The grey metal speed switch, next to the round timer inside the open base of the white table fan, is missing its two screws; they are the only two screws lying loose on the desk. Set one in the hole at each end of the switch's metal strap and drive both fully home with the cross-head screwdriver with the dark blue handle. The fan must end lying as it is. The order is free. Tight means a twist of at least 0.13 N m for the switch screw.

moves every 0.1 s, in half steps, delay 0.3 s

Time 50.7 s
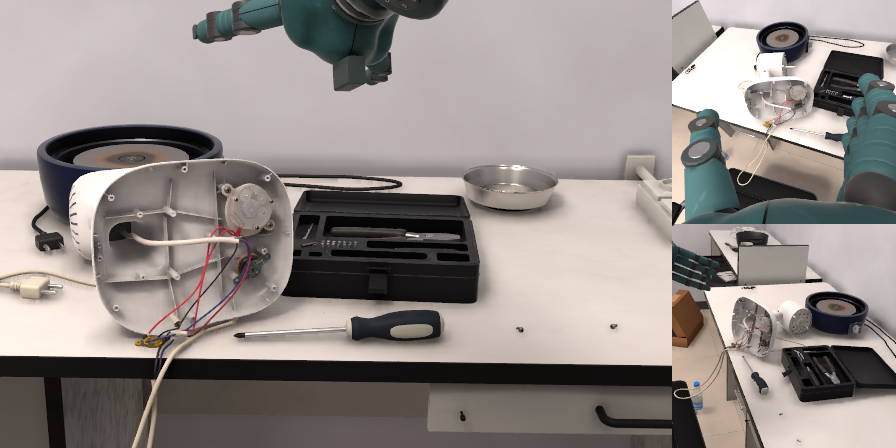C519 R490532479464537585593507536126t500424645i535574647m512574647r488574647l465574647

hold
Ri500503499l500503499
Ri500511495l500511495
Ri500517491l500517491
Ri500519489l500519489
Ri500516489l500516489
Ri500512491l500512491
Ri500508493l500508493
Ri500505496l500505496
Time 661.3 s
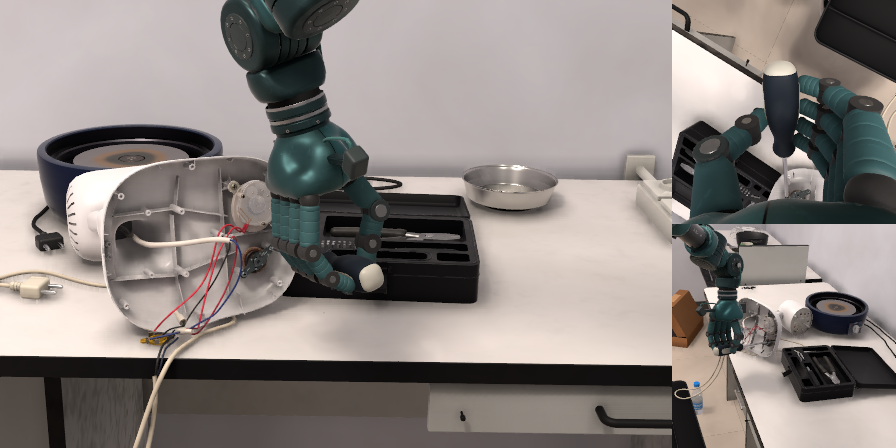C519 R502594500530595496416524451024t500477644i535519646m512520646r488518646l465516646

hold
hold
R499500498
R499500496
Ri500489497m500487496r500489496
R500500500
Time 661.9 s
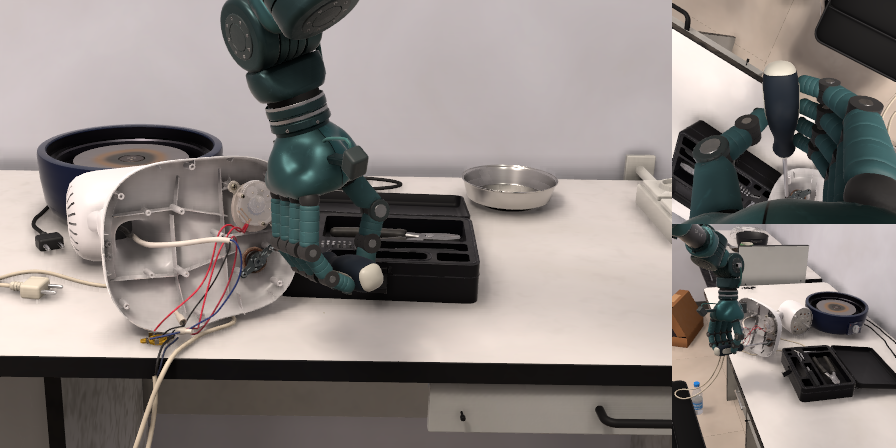C519 R502594500530595496416524451024t500477644i535519646m512520646r488518646l465516646

R499500502
R499500504
hold
hold
hold
hold
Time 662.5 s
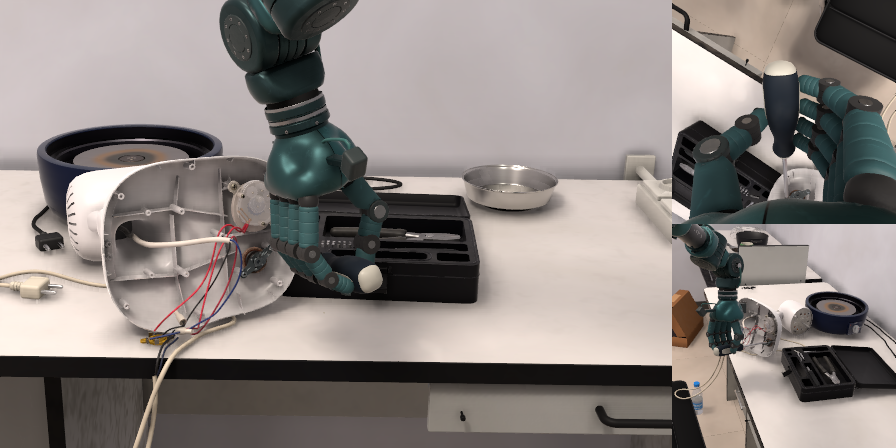C519 R502594500530595496416524451024t500477644i535519647m512520646r488518646l465516646

R498500501
hold
hold
R499500502498500506500
R501500504495500509500
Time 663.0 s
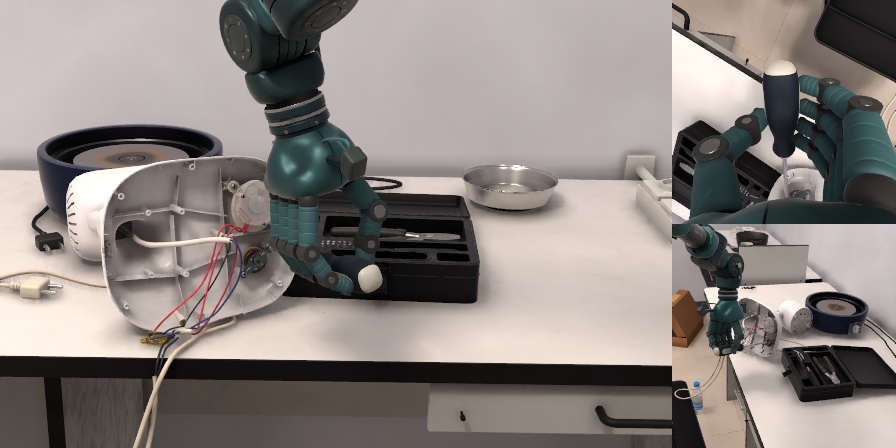C519 R502594500530595496416524451024t500477644i535519647m512520646r488518646l465516646

R501498504492502512500
R501498504492502514500
R501500504491504516500
R501500504491504516500
R503500505490504520500
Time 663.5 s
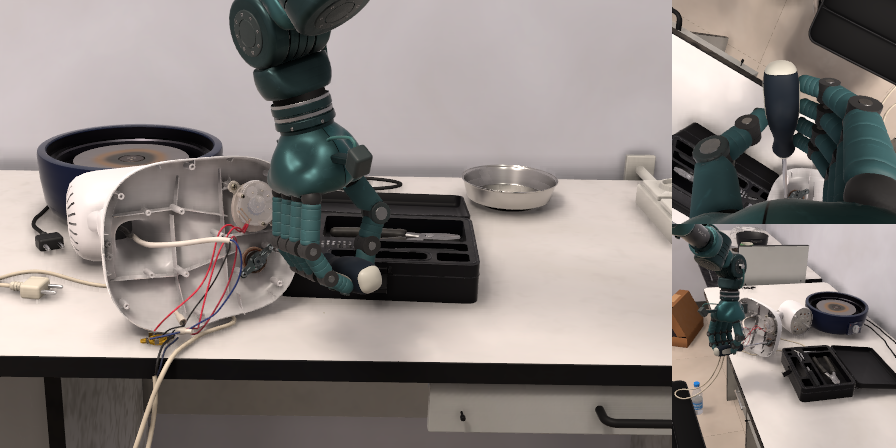C519 R502594500524597492414517451024t500477644i535519647m512520646r488518646l465516646

R503500505489504524500
R503498505487504523500
R501498504487504523500
R503500503487504523500
R503500503487504523500
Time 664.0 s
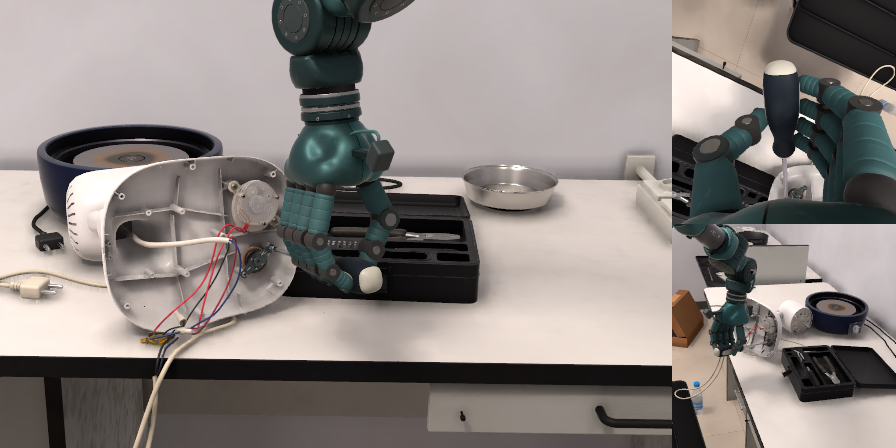C519 R502594501507598483412498453024t500477644i535519647m512520646r488518646l465516646

R503500503487504523500
R503500503487506523500
R503500503487506523500
R503502503487504523500
R503502503487504523500
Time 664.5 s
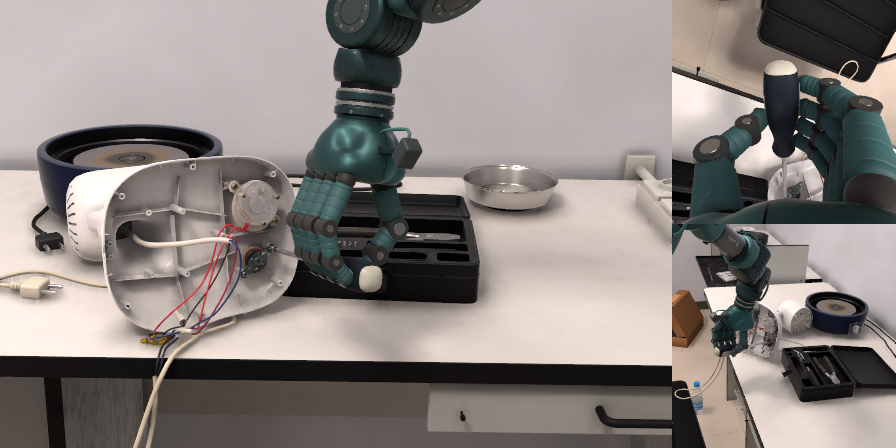C519 R503594501487595473412476458024t500477644i535519647m512520646r488518646l465516646

R503502503487504523500
R503502503487504525500
R503502503487504525500
R503502503487506523500
R503502503487506523500
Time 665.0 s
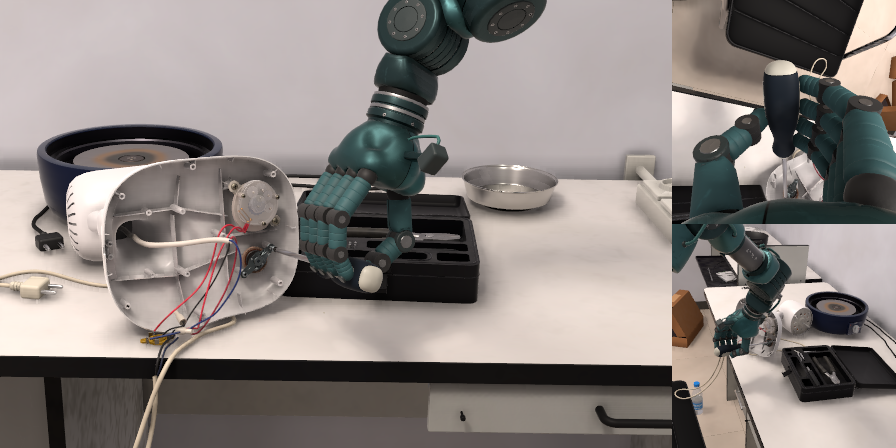C519 R503594501467587464418455466024t500477644i535519647m512520646r488518646l465516646

R503502503487504523500
R503502503487504523500
R503504503487504523500
R503504503487504523500
R503504503487504523500
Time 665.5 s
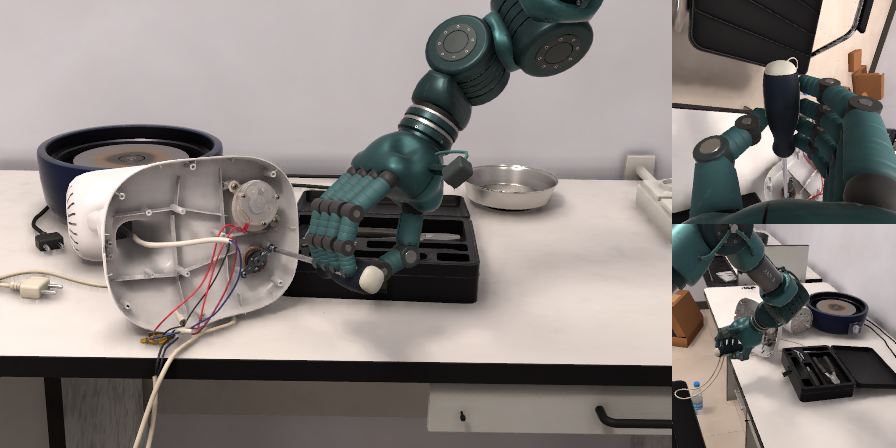C519 R504594502447572456429434476024t500477644i535519647m512520646r488518646l465516646

R501502502487506523500
R501504502487506523500
R503504503487504523500
R501504502489504524500
R501504502490506522500t500528488i500488496m500486495
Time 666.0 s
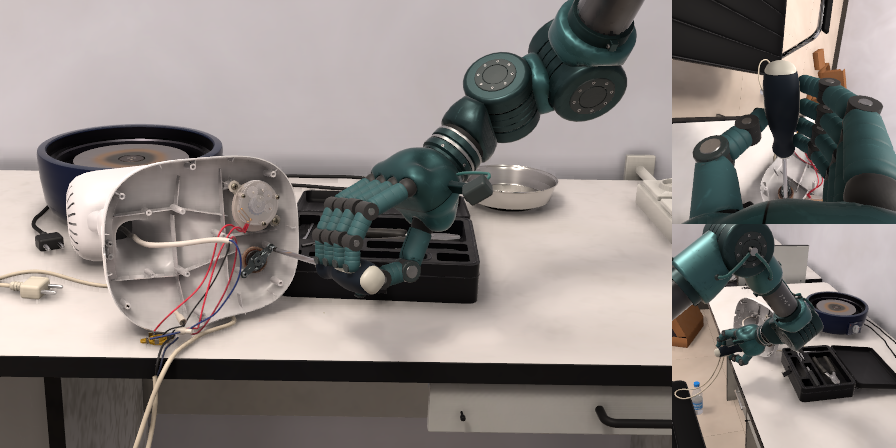C519 R504594502433557452442420486024t500477644i535519647m512520646r488518646l465516646

R501504502487506523500
R501504502487504523500
R501506502487504523500
R501504502488504522500
R501502502492504514500
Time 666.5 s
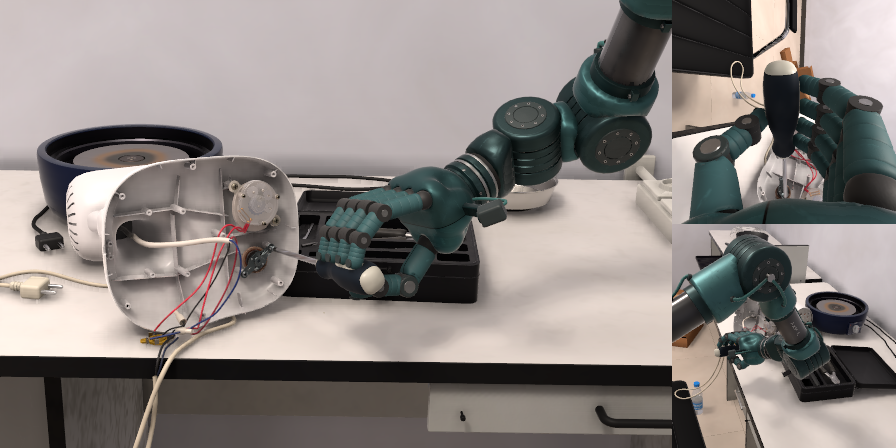C519 R505595502422537450459409498024t500477644i535519647m512520646r488518646l465516646

hold
hold
hold
R502502499
hold
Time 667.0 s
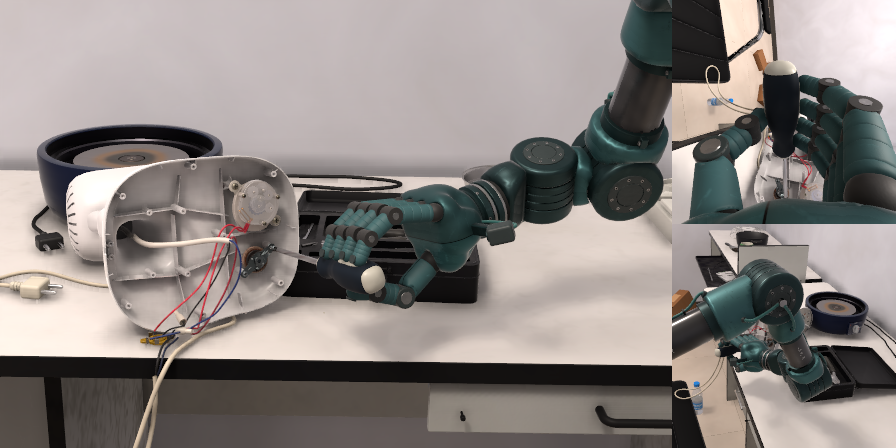C519 R505595502417524450470405505024t500477644i535519647m512520646r488518646l465516646

R503500497
R501498496502498499500
R501496498508496488500
R499496498513494477500
R498494499517494469500
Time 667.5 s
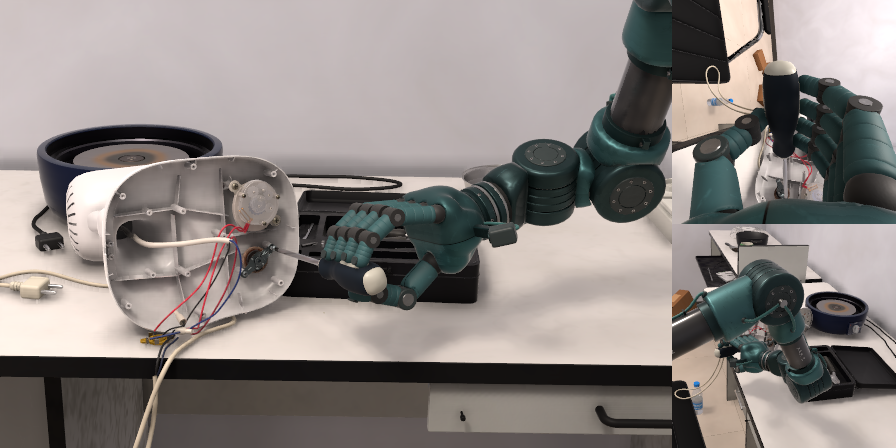C519 R506595502417525450469405504024t500477644i535519647m512520646r488518646l465516646

R498494499517494467500
R496494499519494468500
R496494499519494470500
R496494499517494469500
R496494499517494467500
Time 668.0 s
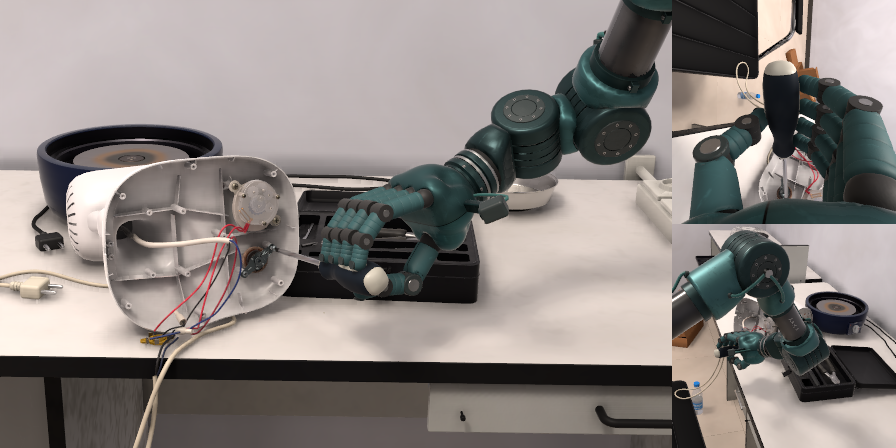C519 R505595501429551451447416490024t500477644i535519647m512520646r488518646l465516646

R496494499517492467500
R496494499517492467500
R496496499519494468500
R494496498519494468500
R494496498517494469500
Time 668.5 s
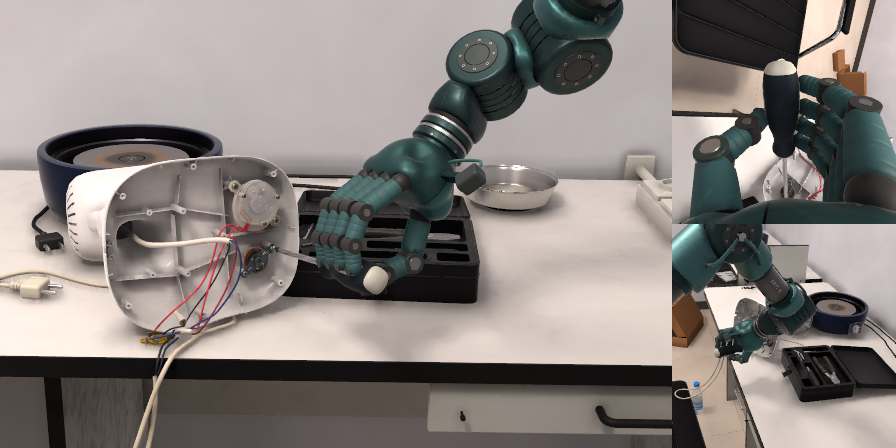C519 R505594501450575456427436475024t500477644i535519647m512520646r488518646l465516646

R494496498517492467500
R494496498517492467500
R493498496519494468500
R495498496519494470500
R495498496519492468500
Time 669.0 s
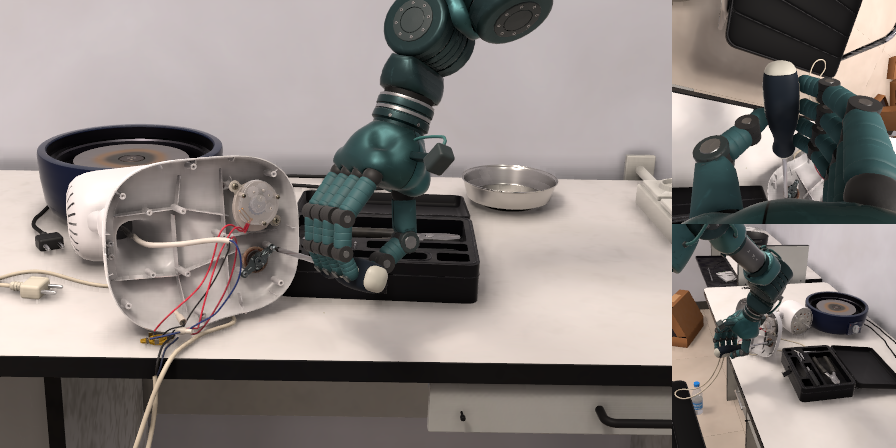C519 R504594501476591467415464462024t500477644i535519647m512520646r488518646l465516646

R494500498517494467500
R493500496517494467500
R495500496517492469500
R493500496519492468500
R495502496519494468500
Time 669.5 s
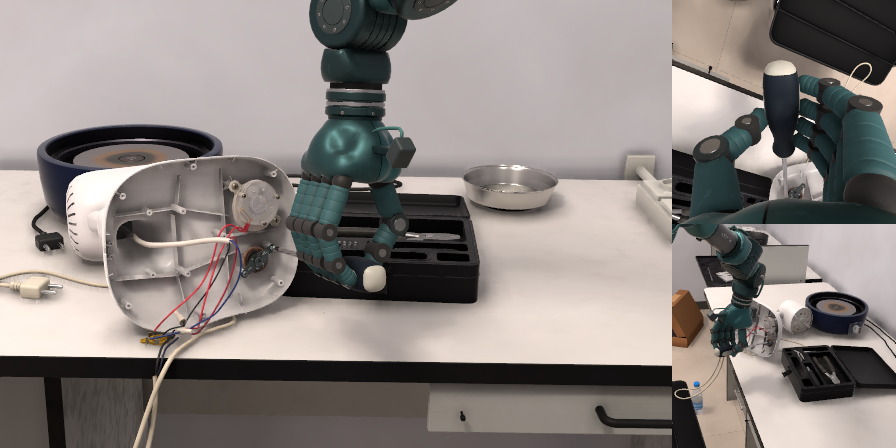C519 R504594501504598481411495454024t500477644i535519647m512520646r488518646l465516646

R493502496517494469500
R494500498512496480500
hold
hold
R500502500
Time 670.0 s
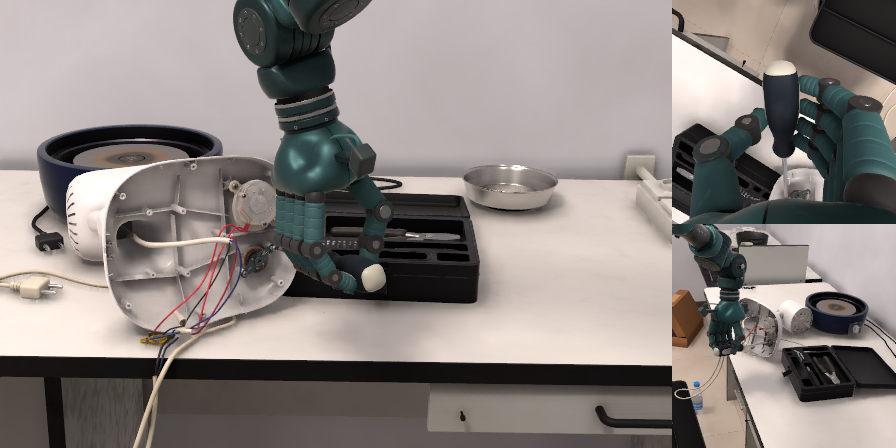C519 R502593500529596495416523451024t500477644i535519647m512520646r488518646l465516646

hold
hold
R500502500
Ri500487495
R498502501
hold
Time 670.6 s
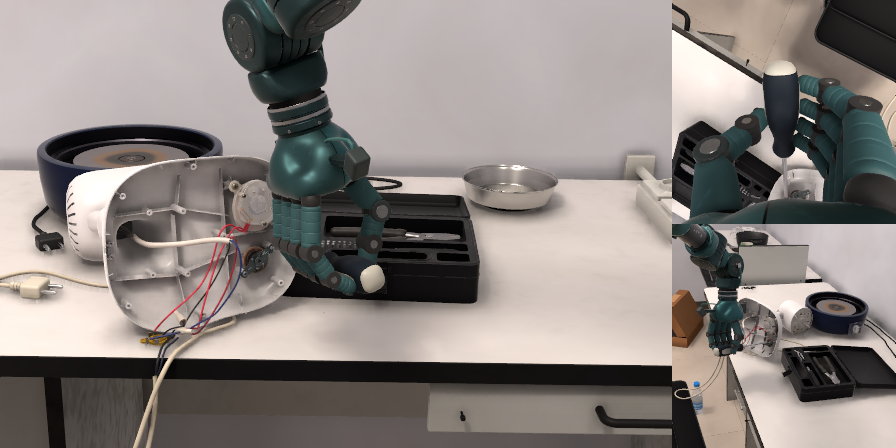C519 R502594500529595496416524451024t500477644i535519647m512520646r488518646l465516646

R499500502
R499498502
hold
R499500502
hold
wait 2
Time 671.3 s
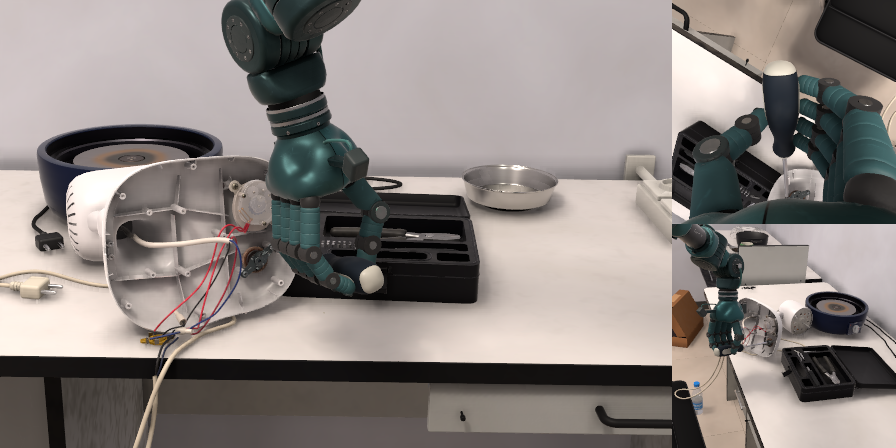C519 R502594500530595496416524451024t500477644i535519646m512519646r488518646l465516646

R500498500
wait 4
R498500501
hold
hold
hold
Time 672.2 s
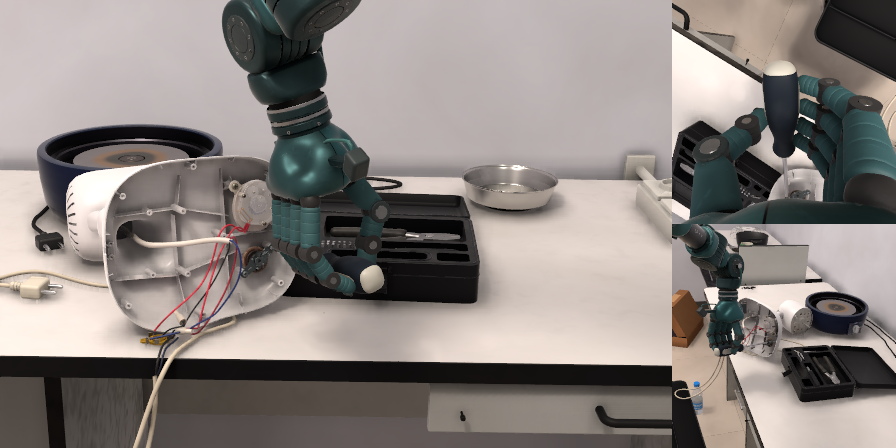C519 R502594501529595496416524451024t500477645i535519646m512520646r488518646l465516646

hold
R499500502
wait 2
R499498502497500503500
R499498502495500509500
R501498504492502512500
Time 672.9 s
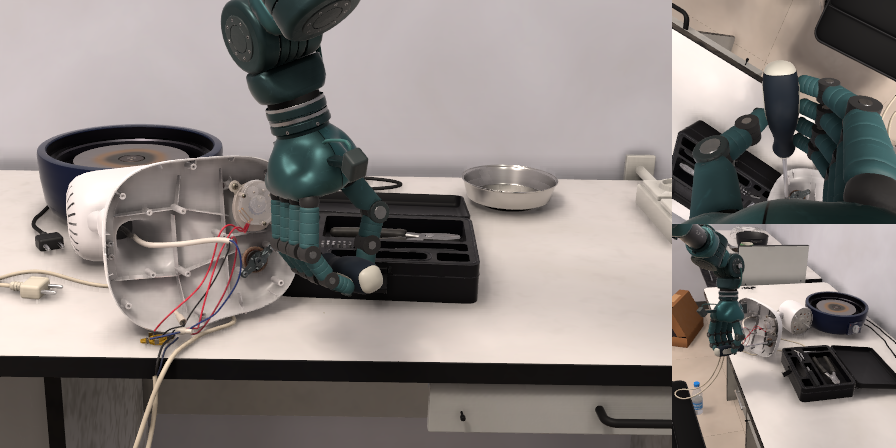C519 R502594501529595496416524451024t500477644i535519646m512519646r488518646l465516646

R501500504492502514500
R501500504491502516500
R501498502491504518500
R501498502490504520500
R503500505488504522500
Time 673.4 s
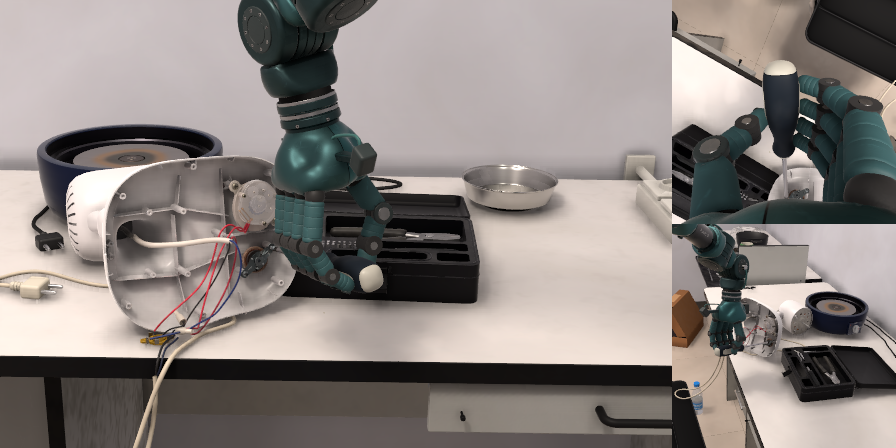C519 R502594501520598490414512451024t500477644i535519646m512520646r488518646l465516646

R503500505487504523500
R503500505487504523500
R503498503487504523500
R503500503487504523500
R503500503487504523500
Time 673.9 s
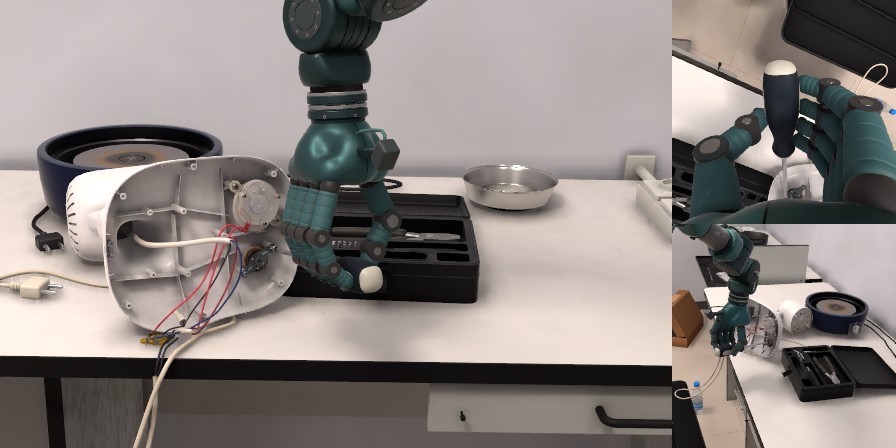C519 R503594501503598481411494454024t500477645i535519646m512520646r488518646l465516646

R503500503487504523500
R503500503487504525500
R503500503487504525500
R503500503487504523500
R501502502487504523500
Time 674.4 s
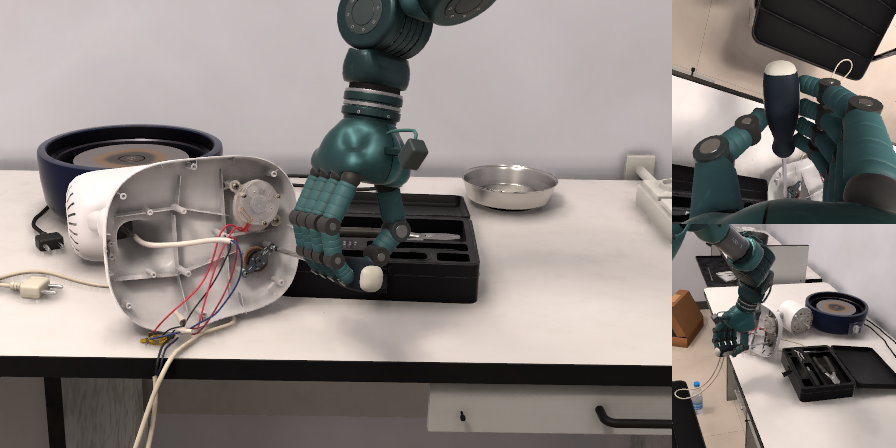C519 R503594501483594471413472460024t500477644i535519646m512520646r488518646l465516646

R501502502487504523500
R503502503487504523500
R503502503487504523500
R503502503487504525500
R503502503487504523500
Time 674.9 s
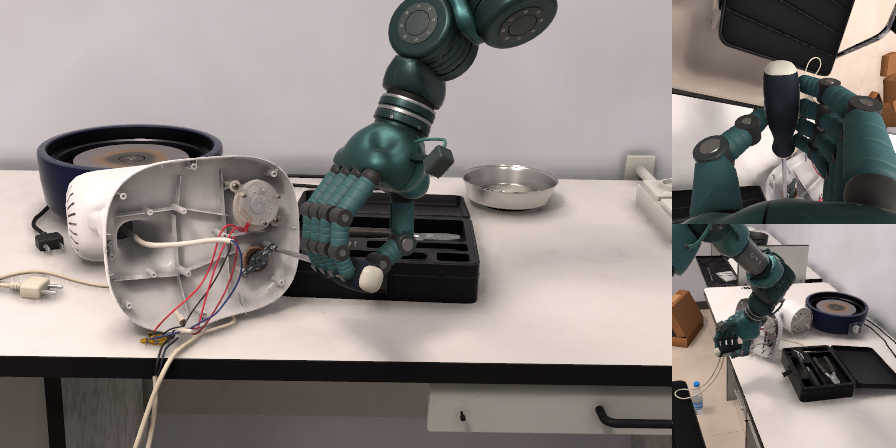C519 R503594502463585463419451468024t500477644i535519646m512520646r488518646l465515646

R503502503487504523500
R503504503487504523500
R503502503487504525500
R501502502487504523500
R501504502487504523500
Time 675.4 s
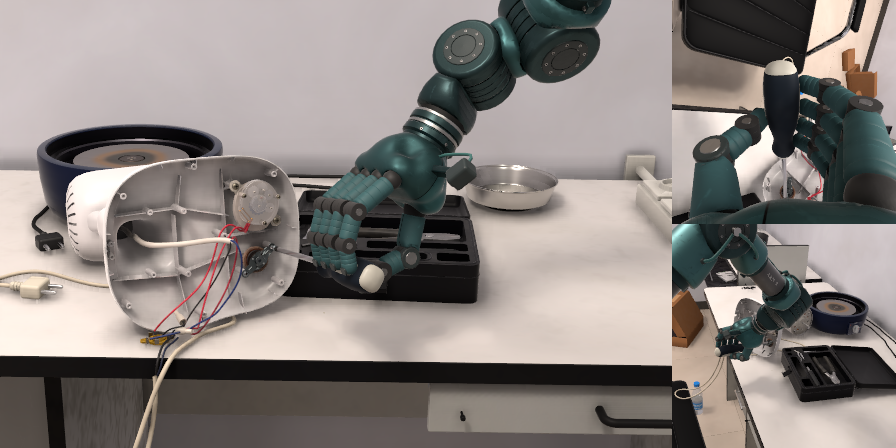C519 R504594502444570455431431478024t500477644i535519646m512520646r488518646l465516646

R501504502487504523500
R503504503487504523500
R502504501487504523500
R502504501487504525500
R502506501487504525500
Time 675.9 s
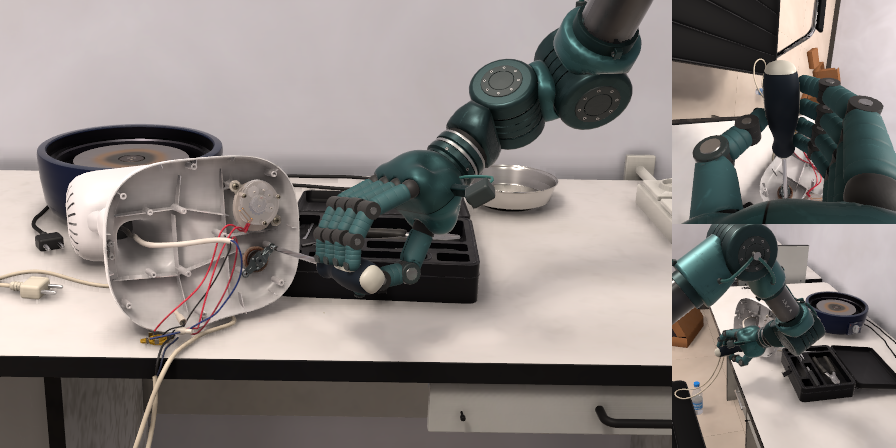C519 R505594502431554451444418488024t500477644i535519646m512520646r488518646l465516646

R501506502487504523500
R502504501487504523500
R502502501488504522500
R501502502492502514500m500485494l500490496
hold
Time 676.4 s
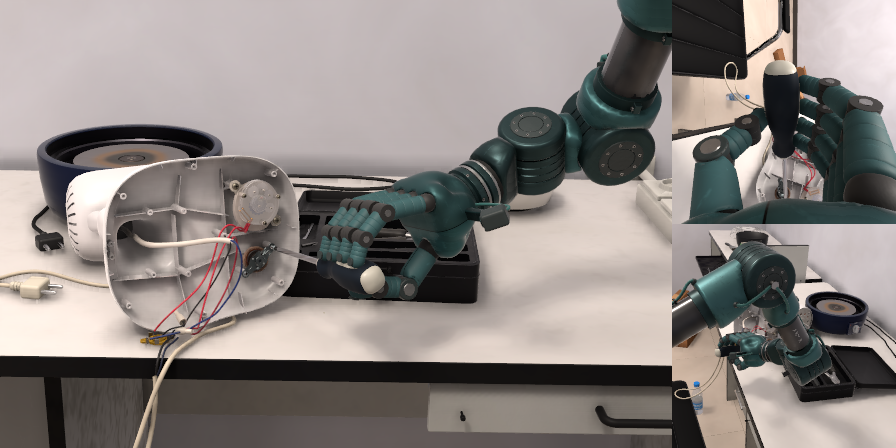C519 R505595502420533450462408500024t500477644i535519646m512520646r488518646l465516646

hold
hold
R501500498
R501500496
R501500496
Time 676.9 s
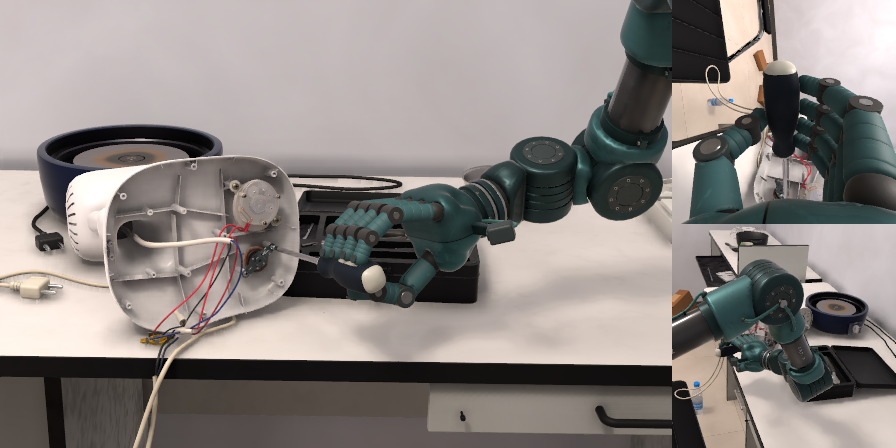C519 R505595502417524450470405505024t500477644i535519646m512519646r488518646l465516646

R501500496502500499500
R501498498508498488500
R499496498513494477500
R496494499517492469500
R498494499517494467500
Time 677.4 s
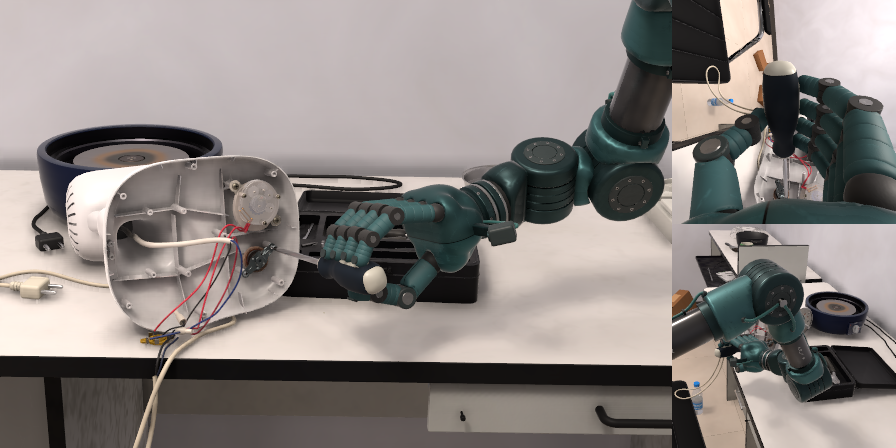C519 R506595502417526450468405504024t500477645i535519646m512519646r488518646l465516646

R498494499517494469500
R496494499519494470500
R496494499519492468500
R496494499519492468500
R496496499517494467500
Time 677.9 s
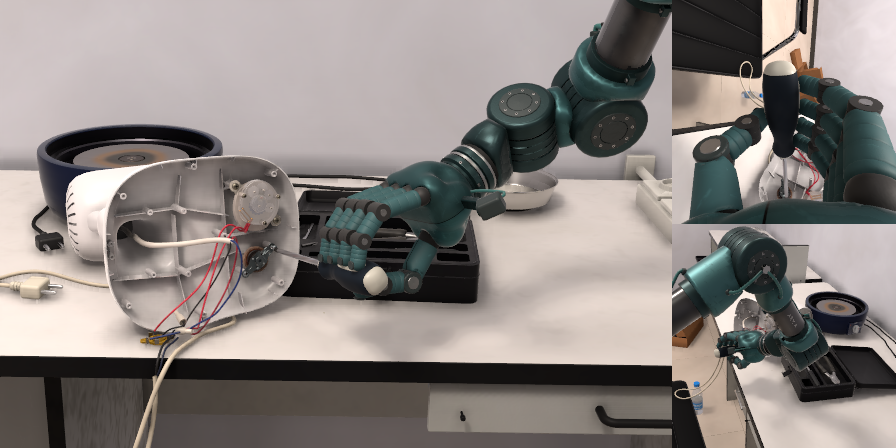C519 R505595501431553451445417489024t500477645i535519646m512519646r488518646l465516646

R494496498517494467500
R494494498517494467500
R494496498517494469500
R496498499519494470500
R497498497519492468500
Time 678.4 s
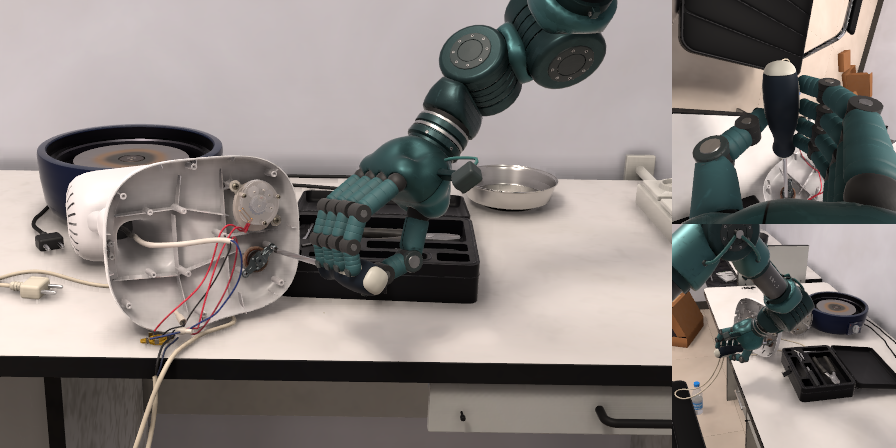C519 R504594501455579458424442472024t500477645i535519646m512519646r488518646l465516646

R495496496519492468500
R492496498517494467500
R494498498517494467500
R495500496517494469500
R495500496519492470500
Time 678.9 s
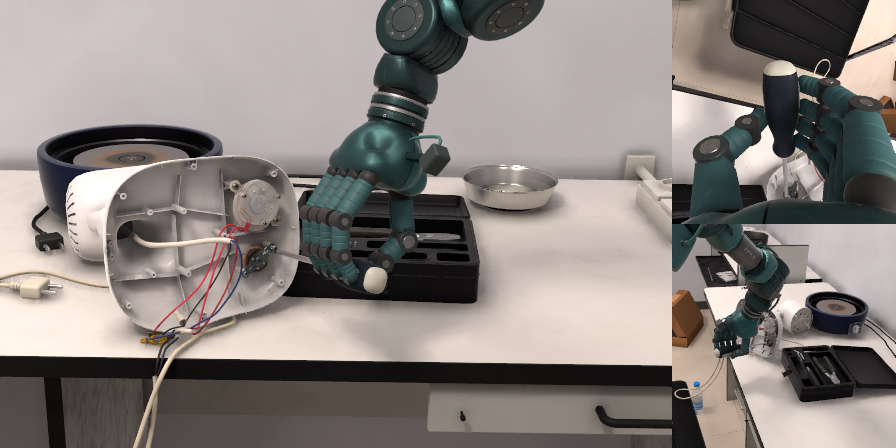C519 R504594501481594470413470460024t500477645i535519646m512519646r488518646l465516646

R494498498519492468500
R492500498517494467500
R493502496517494467500
R495502496519492468500
R495502496519492470500
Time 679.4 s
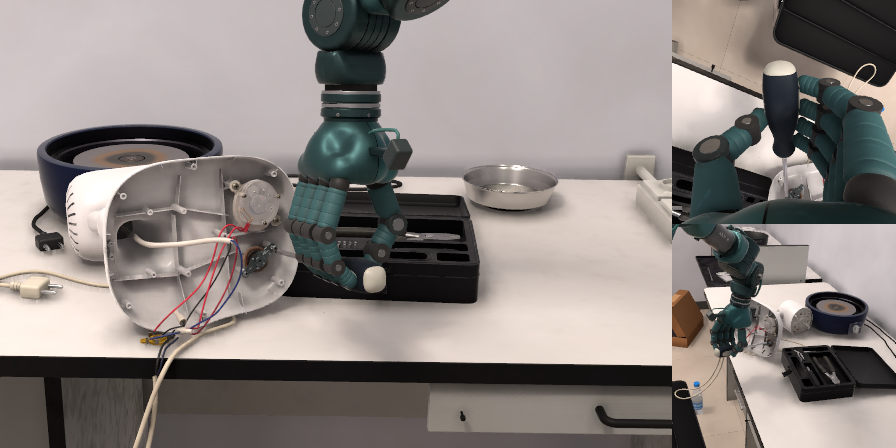C519 R503594501510598484412501453024t500477645i535519646m512519646r488518646l465516646

R497502497512496480500
hold
hold
hold
hold
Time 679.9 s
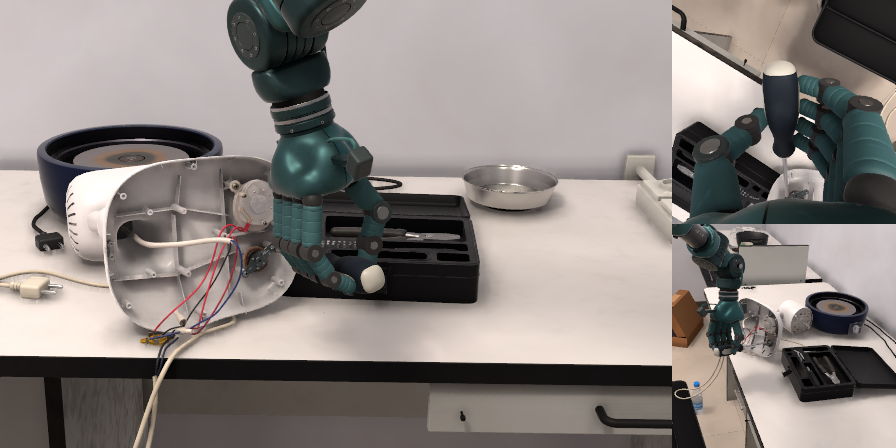C519 R503594500529596496416523451024t500477645i535519646m512519646r488518646l465516646

R502498501504496495500
R506496502505492489500
R508496502507490483500
R510496503508488479500
R510494503511486476500
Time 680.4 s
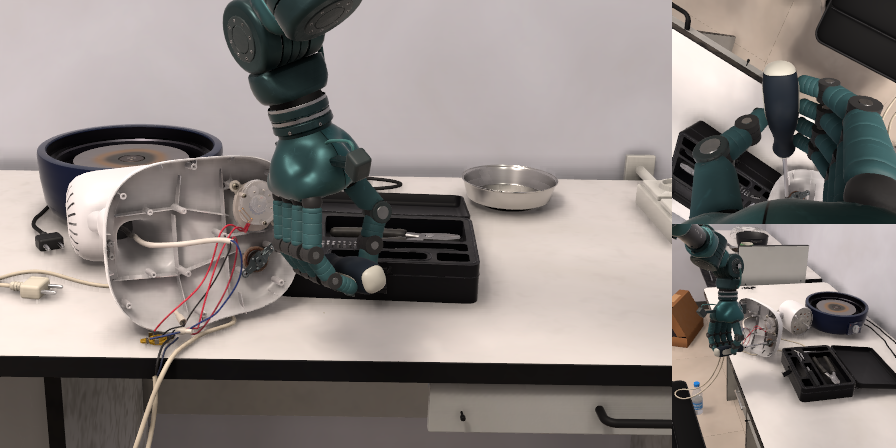C519 R503594500532595498418526449024t500477645i535519646m512519646r488518646l465516646

R510494503511484474500
R508494502511486476500
R505496504508488479500
R505496504506492485500
R504498501505494491500
